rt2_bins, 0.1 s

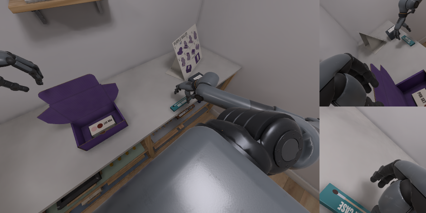R 366 -441 880, 3 -2 -100, 100 0 3, 88, tips 17 -6 124, 28 99 125, 6 99 125, -17 99 121. L 581 124 1161, 2 -13 -99, -9 99 -13, 26, tips 17 -25 123, 25 -68 124, 6 -68 125, -15 -69 121. Base. Head -39 55. Camera 107 -45 1407, 45 -36 -82, -63 -78 0

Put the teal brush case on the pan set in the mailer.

0 127 128 118 128 128 128 29 128 130 128 128 126 128 128 127 128 128 125 128 128 128 128 128 128 128 184 128 128 128 128 128 128 128 128 128 128 128 128 128 128 128 128 128
